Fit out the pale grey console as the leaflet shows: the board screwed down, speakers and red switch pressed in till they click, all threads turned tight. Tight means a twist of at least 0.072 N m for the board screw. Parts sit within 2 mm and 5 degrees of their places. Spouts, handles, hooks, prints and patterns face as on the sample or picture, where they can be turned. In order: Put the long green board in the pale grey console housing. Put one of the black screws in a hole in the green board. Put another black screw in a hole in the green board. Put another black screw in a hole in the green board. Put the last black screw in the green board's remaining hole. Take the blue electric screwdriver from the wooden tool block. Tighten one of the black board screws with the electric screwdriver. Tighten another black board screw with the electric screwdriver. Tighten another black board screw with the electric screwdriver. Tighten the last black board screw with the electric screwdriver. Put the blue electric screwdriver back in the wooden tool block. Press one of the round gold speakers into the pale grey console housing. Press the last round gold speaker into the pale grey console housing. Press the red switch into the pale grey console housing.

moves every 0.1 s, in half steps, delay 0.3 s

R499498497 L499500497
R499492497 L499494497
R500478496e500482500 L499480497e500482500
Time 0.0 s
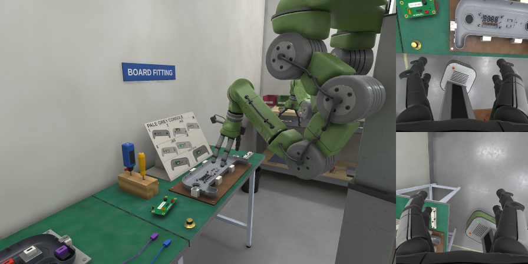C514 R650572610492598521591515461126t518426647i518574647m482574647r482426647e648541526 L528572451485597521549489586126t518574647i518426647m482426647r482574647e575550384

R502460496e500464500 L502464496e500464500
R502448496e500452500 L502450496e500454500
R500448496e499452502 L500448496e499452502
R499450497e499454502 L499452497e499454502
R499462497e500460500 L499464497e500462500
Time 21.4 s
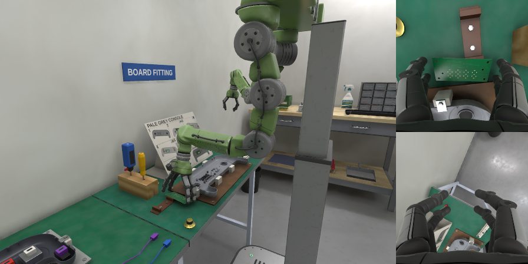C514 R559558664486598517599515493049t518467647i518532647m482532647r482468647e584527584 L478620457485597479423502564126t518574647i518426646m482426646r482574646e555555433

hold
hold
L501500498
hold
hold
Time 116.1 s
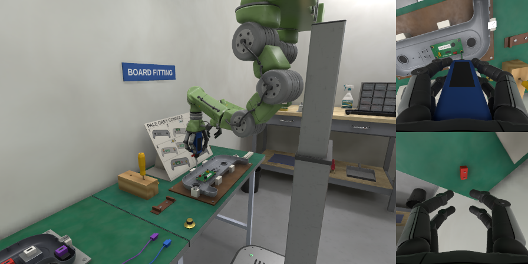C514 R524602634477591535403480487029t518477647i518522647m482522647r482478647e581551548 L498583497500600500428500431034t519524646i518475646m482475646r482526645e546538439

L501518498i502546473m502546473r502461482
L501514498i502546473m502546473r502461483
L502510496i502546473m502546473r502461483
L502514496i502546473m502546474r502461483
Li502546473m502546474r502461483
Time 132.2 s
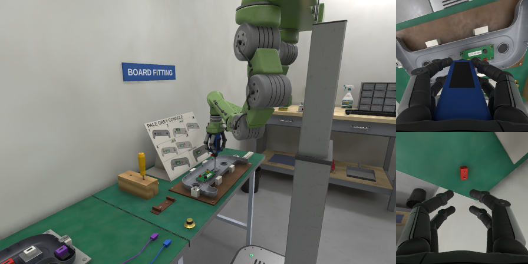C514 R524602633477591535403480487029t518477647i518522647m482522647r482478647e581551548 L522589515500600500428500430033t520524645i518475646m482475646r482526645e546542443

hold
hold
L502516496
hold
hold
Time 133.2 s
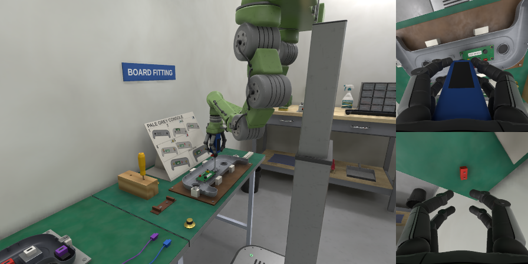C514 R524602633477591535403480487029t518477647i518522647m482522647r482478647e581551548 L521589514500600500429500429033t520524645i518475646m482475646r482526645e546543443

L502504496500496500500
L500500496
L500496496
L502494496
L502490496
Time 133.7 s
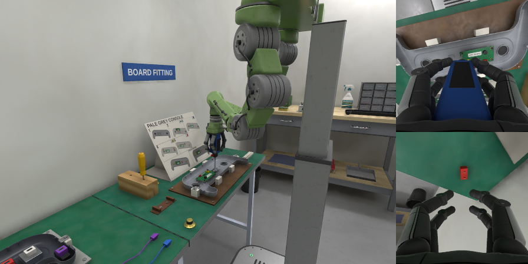C514 R524602634477591535403480487029t518477647i518522647m482522647r482478647e581551548 L522589514500600500432500427032t520524645i518475646m482475646r482526645e546543443

L502478496
L496468498
L486464507500502500500
L470464517500504500500
L462474525500506500500
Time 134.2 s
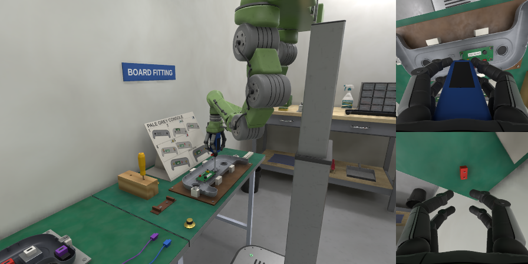C514 R524602634477591535403480487029t518477647i518522647m482522647r482478647e581551548 L521587514500600500432500427032t520524645i518475646m482475646r482526645e546542443

L461488522500506500500
L471500515500504500500
L485506509
L495506502
hold
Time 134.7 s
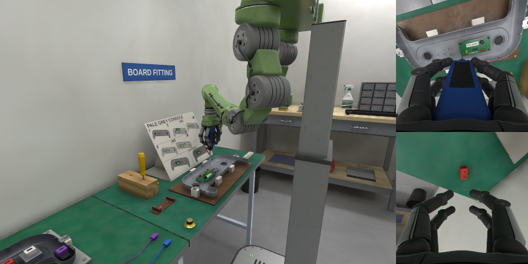C514 R524602634477591535403480487029t518477647i518522647m482522647r482478647e581551548 L514581519500600500429500430032t520524645i518475646m482475646r482526645e543538450

L502498496502502501500
hold
hold
hold
hold
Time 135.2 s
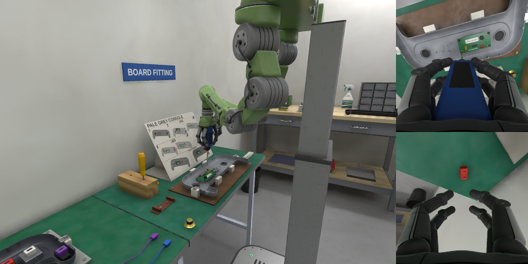C514 R524602634477591535403480487029t518477647i518522647m482522647r482478647e581551548 L512582520500600500428500430032t520524645i518475646m482475646r482526645e542539452

hold
hold
hold
L502496496
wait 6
L500502496
L500506496
L502512496
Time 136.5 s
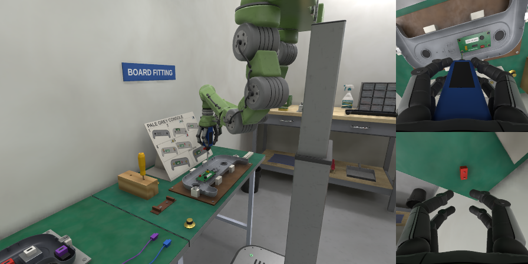C514 R524602634477591535403480487029t518477647i518522647m482522647r482478647e581551548 L512582520500600500428500431032t520524645i518475646m482475646r482526645e542539451

L502516496
L502518496
L499518497
L501518498
L501516498
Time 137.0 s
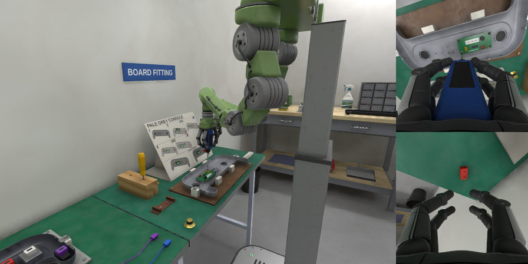C514 R524602634477591535403480487029t518477647i518522647m482522647r482478647e581551548 L512585520500600500428500431032t520524645i518475646m482475646r482526645e542540451

L502512496
L500514496
L500516496
hold
hold
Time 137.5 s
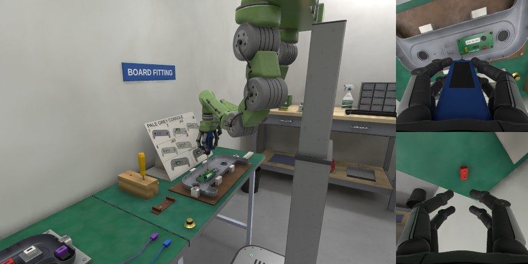C514 R524602633477591535403480487029t518477647i518522647m482522647r482478647e581551548 L512588520500600501428501431032t520524645i518475646m482475646r482526645e542541451

hold
L502516495
hold
L502516495
hold
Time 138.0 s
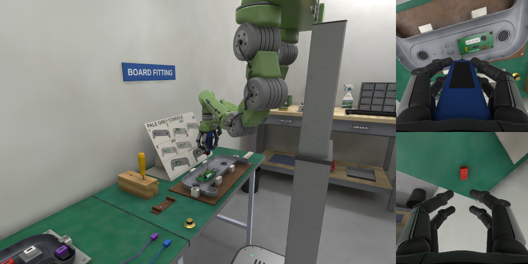C514 R524602634477591535403480487029t518477647i518522647m482522647r482478647e581551548 L512588520500600500428501431032t520524645i518475646m482475646r482526645e542542451

L501516494
hold
hold
hold
L502516496
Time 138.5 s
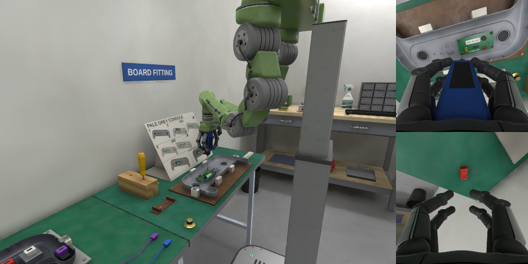C514 R524602633477591535403480487029t518477647i518522647m482522647r482478647e581551548 L512588520500600500428500431032t520524645i518475646m482475646r482526645e542542451

hold
L501516494
L501516494
hold
hold
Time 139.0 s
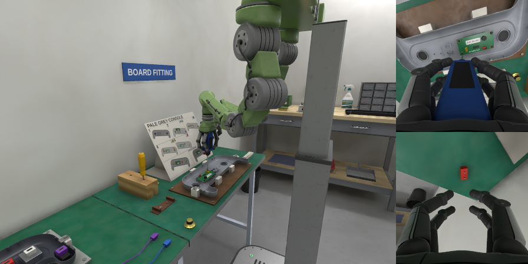C514 R524602633477591535403480487029t518477647i518522647m482522647r482478647e581551548 L512589520500600500428500431032t520524645i518475646m482475646r482526645e542542451

hold
hold
hold
L502516496
hold
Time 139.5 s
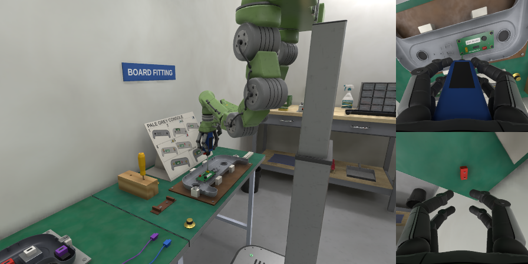C514 R524602634477591535403480487029t518477647i518522647m482522647r482478647e581551548 L512589520500600500428501431032t520524645i518475646m482475646r482526645e542542451

hold
L501514494
hold
hold
L502512495500500500500
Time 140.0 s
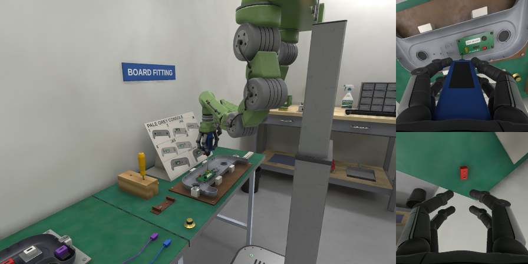C514 R524602633477591535403480487029t518477647i518522647m482522647r482478647e581551548 L512589520500600500428500430032t520523645i518475646m482475646r482526645e542542451

L502510495500498500500
L502506495500498500500
L502502495500496500500
L502500495
L500496496
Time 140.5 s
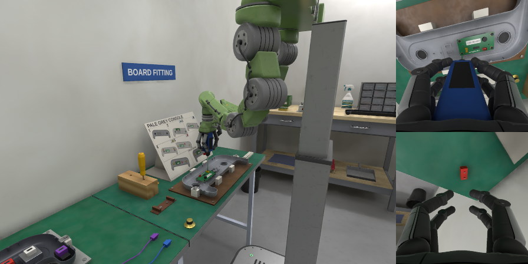C514 R524602634477591535403480487029t518477647i518522647m482522647r482478647e581551548 L512589520501600500431500428032t520523645i518475646m482475646r482526645e542542451

L502492496
L502488496
L498474495499500502500
L493464492
L473454488501498503500
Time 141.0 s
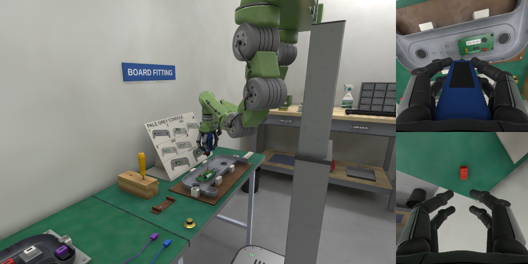C514 R524602634477591535403480487029t518477647i518522647m482522647r482478647e581551548 L512589520501600500432501427032t520523645i518475646m482475646r482526645e542542450

L452446480503498503500
L427444471503496503500
L410448461502496505500
L398454458502496505500
L393458456502496505500
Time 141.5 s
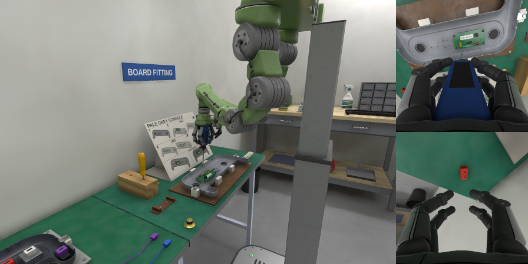C514 R524602634477591535403480487029t518477647i518522647m482522647r482478647e581551548 L505578517498600502433500426032t520523645i518475646m482475646r482526645e541538451

R501498498 L389460454502494505500
L387464453502494505500
L385468452501494503500
L385472452501494503500
Re500500500 L385476452499494502500e431466512
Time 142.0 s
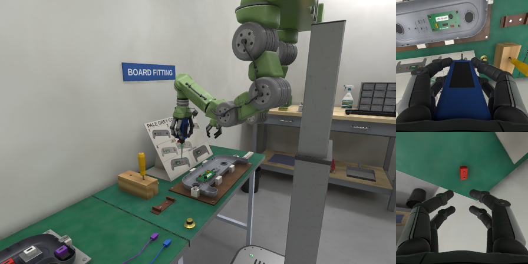C514 R524602634477591535403480487029t518477647i518522647m482522647r482478647e581551548 L477567506495600504436500423032t520523645i518475646m482475646r482526645e533532452

L385480452498494499500
L385484452498494499500
L384492451498494499500
L389508454497494497500
L398522458497494497500
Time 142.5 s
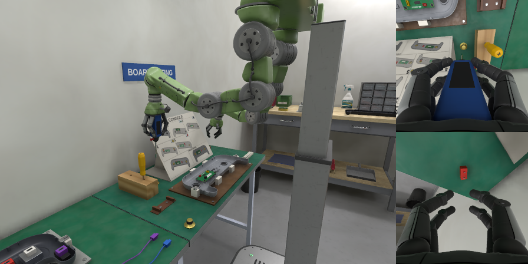C514 R524602634477591535403480487029t518477647i518522647m482522647r482478647e581551548 L447561494496600503440500420032t520523645i518475646m482475646r482526645e516524456

L426538469497494497500
L454546479
L480542491
L495526498499500502500
L504512502
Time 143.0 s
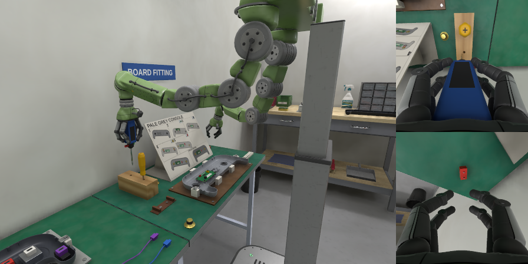C514 R523602634477591535403480487029t518477647i518522647m482522647r482478647e581551547 L422567484501600500444501417032t520523645i518475646m482475646r482526645e494517457

hold
hold
hold
hold
hold
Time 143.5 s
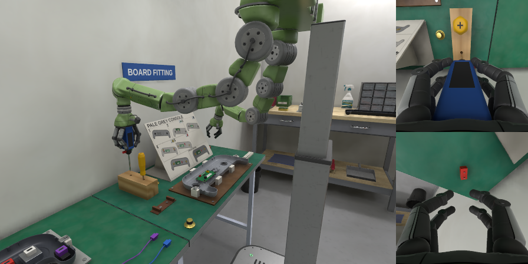C514 R524602634477591535403480487029t518477647i518522647m482522647r482478647e581551547 L420572483500600500444500417032t520523645i518475646m482475646r482526645e492519457

hold
L504496500
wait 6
L503502499
L503508499
L502518501
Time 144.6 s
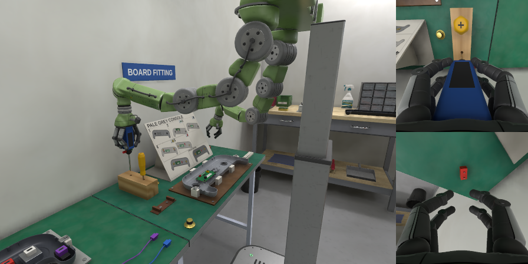C514 R524602634477591535403480487029t518477647i518522647m482522647r482478647e581551547 L420572483500600500444500417032t520523645i518475646m482475646r482526645e493519457

L500526500
L503538499
L501546498
L503548499
L503544497
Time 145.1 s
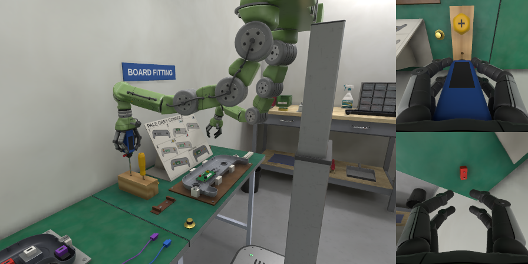C514 R524602634477591535403480487029t518477647i518522647m482522647r482478647e581551547 L420577484501600500444500417032t520523645i518475646m482475646r482526645e492521457

L503540497
L503532499
L503522499
L503514499
L501508498
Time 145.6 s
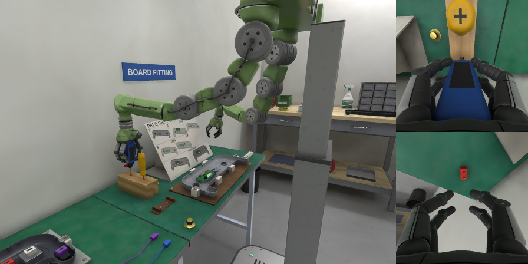C514 R524602634477591535403480487029t518477647i518522647m482522647r482478647e581551547 L420590483501600500444500417032t520523645i518475646m482475646r482526645e493525457

hold
L503498499
hold
hold
hold
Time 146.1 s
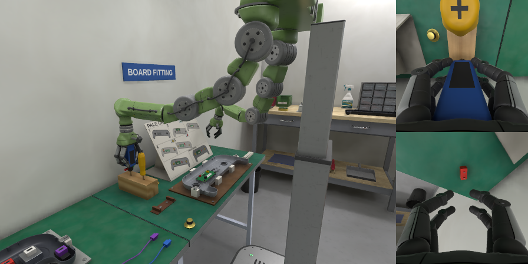C514 R524602634477591535403480487029t518477647i518522647m482522647r482478647e581551547 L420593484500600500444500417032t520523645i518475646m482475646r482526645e493526457

L503498497t499483494i500525491m500525491r500477492
Lt500501500i500501500m500501500r500499500
Li500499500m500499500r500501500
Lt500501500i500499500m500499500r500501500
Lt500501500i500499500m500499500r500501500
Lt500502500i500499500m500499500r500502500
Lt499509500i500492500m500491500r500509501
Lt499512501i500487500m500488500r500514501
Lt499509500i500486499m500491500r500514500
Lt499504500i500490499r500510500
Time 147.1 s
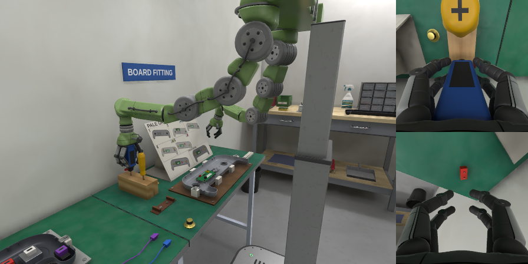C514 R524602634477591535403480487029t518477647i518522647m482522647r482478647e581551547 L420593483500600500444500417041t520528646i518471647m482471646r482530646e493526457

Li500494500r500506500
Li500497500
Li500499500r500501500
Li500501500r500498500
Li500503500r500497500
Li500504500r500496500
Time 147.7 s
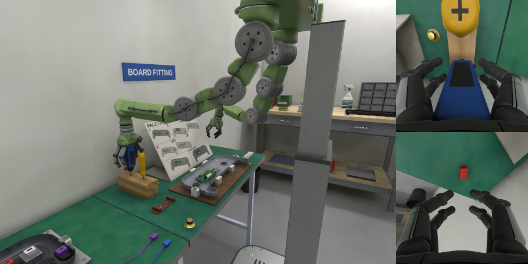C514 R524602634477591535403480487029t518477647i518522647m482522647r482478647e581551547 L420593483500600500444500417067t519539646i518456646m482461646r482546646e493526457

Li500504500r500496500
L501494498t500502500i500501500m500498500r500499500
L501488498i500500501
L501472498
L503456499r500499500
L503436499i500501500r500498500
L503418499
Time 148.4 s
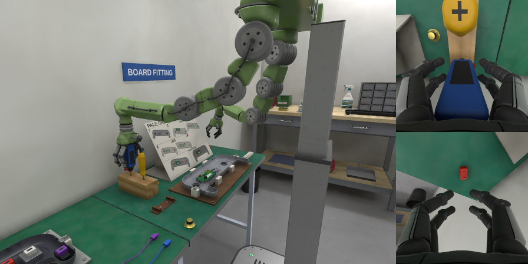C514 R524602634477591535403480487029t518477647i518522647m482522647r482478647e581551547 L420592483500600500444500417066t519540646i518458647m482460646r482543646e493526457

L505406498500498500500
L511400494500494500500
L533418484501480503500
Re498498505 L565450473504460506500e562514475
L590484466507444510500
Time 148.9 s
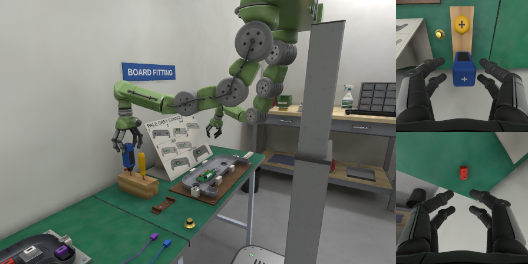C514 R524602634477591535403480487029t518477647i518522647m482522647r482478647e581551547 L421573483499600500445500416065t519540646i518459647m482460646r482541646e493521457

L597502465507436510500
L591518473507430508500
L583530483508428506500
L571548495509426504500
L555566510509426504500
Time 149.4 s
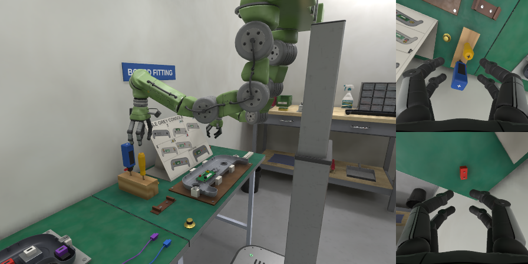C514 R524602634477591535403480487029t518477647i518522647m482522647r482478647e581551547 L439564477490599503485502401065t519540646i518459647m482460646r482541646e511527450

L533580524507432503500
L511586538506442501500
L492586547503454499500
L478584547501466498500
L473576540501478498500
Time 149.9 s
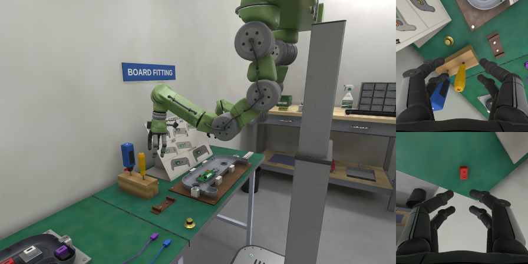C514 R524602634477591535403480487029t518477647i518522647m482522647r482478647e581551548 L453580479484599502546509412065t519540646i518459647m482460646r482541646e528542446

L474568534501486498500
L477558527500490500500
L481552522498494499500
L487544514
L492536507
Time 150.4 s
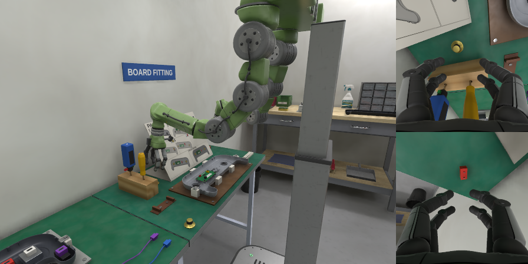C514 R524602634477591535403480487029t518477647i518522647m482522647r482478647e581551548 L447600490486599498566508426065t519540646i518459647m482460646r482541646e523546451

L497526503
L497516501
L500508500
L501504498
hold
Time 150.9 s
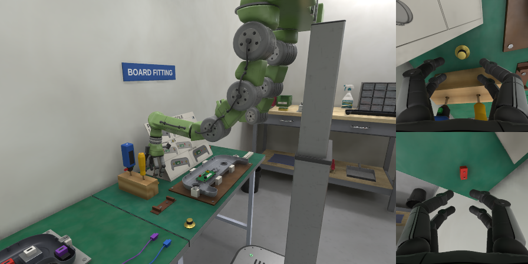C514 R524602634477591535403480487029t518477647i518522647m482522647r482478647e581551547 L444610493486599497568507427065t519540646i518459647m482460646r482541646e518546455

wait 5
L501500498t500494500i500506500m500506500r500494500
L499504497t500489500i500511500m500511500r500489500
L499510497t500488500i500512500m500512500r500488500
L497516497t500493500i500507500m500507500r500493500
L497520497t500491498i500514497m500513497r500487497
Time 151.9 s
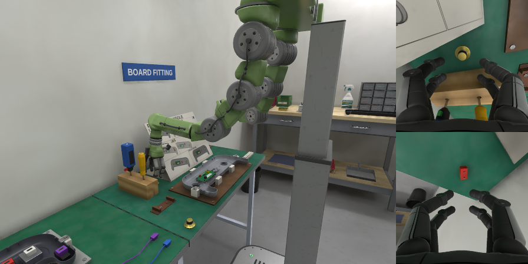C514 R524602634477591535403480487029t518477647i518522647m482522647r482478647e581551548 L444611493486599497568507427063t519539646i518460647m482461646r482540647e518546455

L497524497t500499500i500502500m500502500r500498500
L497524497t500496500i500507499m500506499r500494499
L497522497t500485496i500521493m500520494r500480494
L497518497t500498500i500505500m500504500r500496500
L501514498t500505501i500493502m500493502r500506502
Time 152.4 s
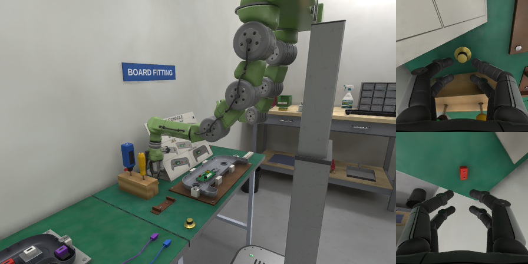C514 R524602634477591535403480487029t518477647i518522647m482522647r482478647e581551548 L443616493486599497568507427032t519525645i518476646m482476645r482524645e517546455

L503512497t500509503i500486504
L503512497i500486504m500493502
Lt500501501i500495501
Lt500499500i500500499
Li500502499
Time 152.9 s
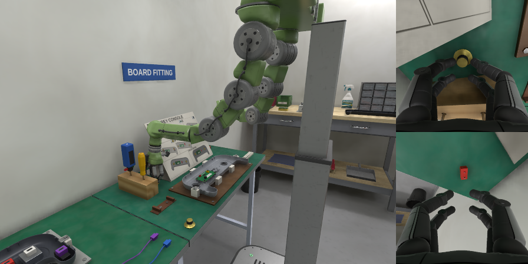C514 R524602634477591535403480487029t518477647i518522647m482522647r482478647e581551548 L443621493486599497568507427030t519524646i518478646m482477646r482522646e516546455

hold
Lt500496499i500502500m500503499r500498500
Lt500491499i500508500m500509499r500492500
Lt500488500i500511500m500512500r500489500
Lt500496500i500511500m500510500r500490500
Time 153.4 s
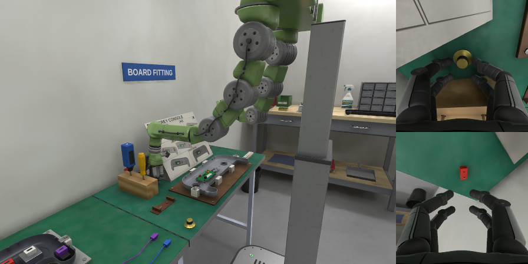C514 R524602634477591535403480487029t518477647i518522647m482522647r482478647e581551547 L442621493486599497568507427035t519525647i518474646m482475647r482525646e517546455

Li500499500m500504500r500495500
Lt500493497i500509496m500507497r500493497
Lt500478491i500526488m500523488r500477488
Lt500469483i500541475m500537476r500464476
Lt500467480i500546470m500534475r500466475
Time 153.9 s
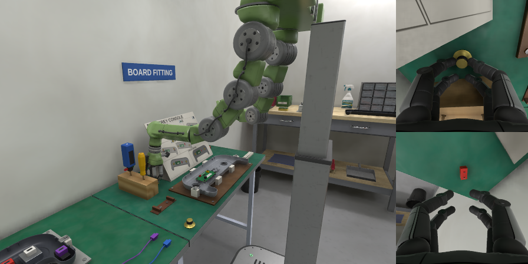C514 R524602634477591535403480487029t518477647i518522647m482522647r482478647e581551548 L442621493486599497568507427020t519518647i518482647m482487646r482514646e516546455

Lt500468481i500545471m500532477r500468477
Lt500470482i500544472m500531478r500469478
Lt500470483i500543473m500530479r500470479
Lt499471484i500543474r500471480
L501498498i500542474m500529480
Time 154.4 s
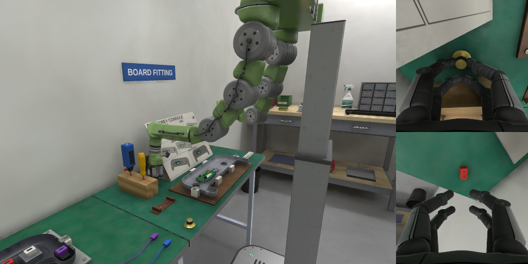C514 R524602634477591535403480487029t518477647i518522647m482522647r482478647e581551548 L442621493486599497568507427015t519513646i518482646m482496642r482505642e517546455

L501494498r500471481
L501488498t500472484i500542475m500528481
L501478498r500472481
L503470497
L514460493498498499500
L525454487497498501500
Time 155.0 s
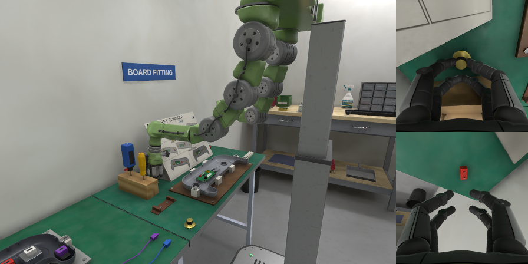C514 R524602634477591535403480487029t518477647i518522647m482522647r482478647e581551548 L442620493486599497568507427015t518514646i518482646m482496642r482505642e517546455

L544454480495498502500
L563458474493496501500
L582464469492494499500
L596470467493494497500
L609476468495494498500
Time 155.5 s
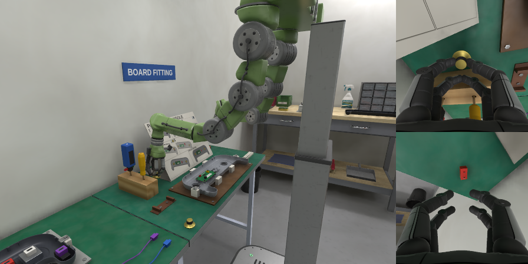C514 R524602634477591535403480487029t518477647i518522647m482522647r482478647e581551548 L447610491485599495568507427015t518514646i518482646m482496642r482505642e522548453

L619484471497494497500
L622498474500492491500
L615510480502492490500
L593528489505494489500
L565540497506496492500
